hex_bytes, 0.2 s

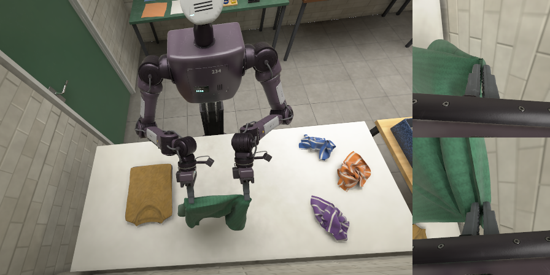R -122 765 124, 5 59 -80, 1 -81 -59, 6. L 87 765 133, 5 59 -80, 1 -80 -59, 3. Base. Camera 2014, -8 89 45, 100 9 0

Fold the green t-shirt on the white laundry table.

7FF8268077FB8067CFF737FC8177F47E57F77EAFDC800800800
